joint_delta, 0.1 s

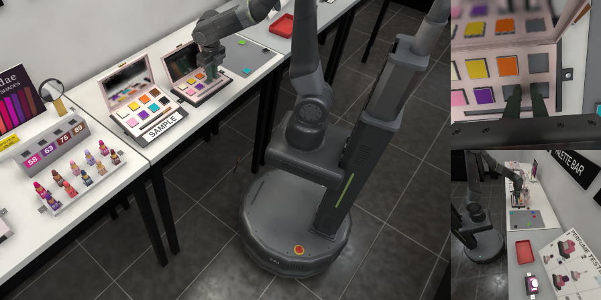R joints -8 24 99 0 58 24, 466 -11 887, -1 0 -100, -27 -96 1, 16. Torso joints 353. Camera -49 921 1708, 28 -58 -77, -89 -45 1

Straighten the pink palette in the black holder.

R504500499501496475495
